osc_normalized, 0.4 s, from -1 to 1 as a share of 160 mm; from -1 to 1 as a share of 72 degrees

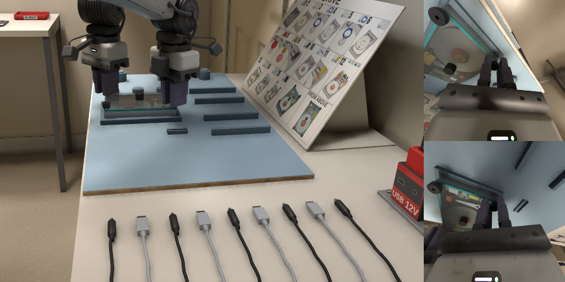R 59 22 57, 0 0 -100, 73 -68 0, 15. L -96 81 56, 0 0 -100, -80 60 0, 15. Base. Camera 144 -859 347, 0 92 -40, 100 2 3

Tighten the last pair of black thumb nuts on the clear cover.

[-0.005, -0.003, 0.000, 0.000, 0.000, -0.249, 1.00, 0.000, 0.006, -0.001, 0.000, -0.001, -0.263, 1.00, 0.000, 0.000, 0.000]
